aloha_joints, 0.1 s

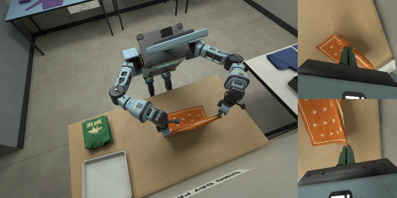R joints 131 33 -94 76 -79 81 -47, 633 -181 239, 17 18 -97, 99 -1 17, 2. L joints 123 35 -82 77 -86 86 78, 633 194 234, 17 -20 -96, 56 -79 27, 3. Torso joints 393. Base. Camera 848 -309 1131, -48 9 -87, 31 95 -7
[2.145, 0.609, -1.435, 1.343, -1.509, 1.500, 1.367, 0.03, 2.279, 0.574, -1.644, 1.332, -1.385, 1.411, -0.817, 0.02, 0.393, 0.000, 0.000, 0.000]

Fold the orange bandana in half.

[2.137, 0.593, -1.437, 1.308, -1.513, 1.495, 1.340, 0.05, 2.269, 0.563, -1.646, 1.306, -1.390, 1.404, -0.832, 0.00, 0.393, 0.000, 0.000, 0.000]
